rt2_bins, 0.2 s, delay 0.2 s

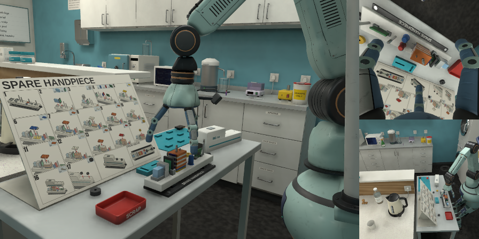R 317 196 113, 1 1 -100, 1 100 1, 142, tips 0 -80 147, 70 40 147, -70 40 147. Base. Camera -75 800 327, 53 -82 -22, -83 -55 4

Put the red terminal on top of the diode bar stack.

0 132 118 128 128 128 126 34 128 138 128 119 123 128 137 123 128 128 128 128
